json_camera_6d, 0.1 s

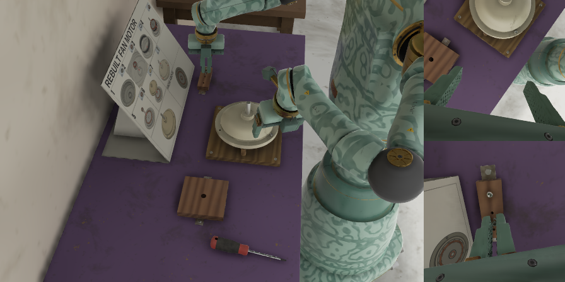R -19 -238 1637, -1 69 73, 100 1 1, 8. L 154 -30 1207, -8 39 92, 97 -19 17, 90. Base. Camera 1090, 0 -68 -73
{"right": {"position": [-0.019, -0.238, 1.637], "rotation": [0.003, -0.728, 0.686, 1.000, 0.011, 0.007], "gripper": 0.008}, "left": {"position": [0.154, -0.030, 1.207], "rotation": [-0.238, -0.900, 0.366, 0.968, -0.187, 0.170], "gripper": 0.090}, "base": [0.000, 0.000, 0.000]}

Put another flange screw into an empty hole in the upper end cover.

{"right": {"position": [0.004, -0.231, 1.601], "rotation": [0.003, -0.728, 0.686, 1.000, 0.009, 0.006], "gripper": 0.008}, "left": {"position": [0.154, -0.030, 1.207], "rotation": [-0.238, -0.900, 0.366, 0.968, -0.187, 0.170], "gripper": 0.090}, "base": [0.000, 0.000, 0.000]}
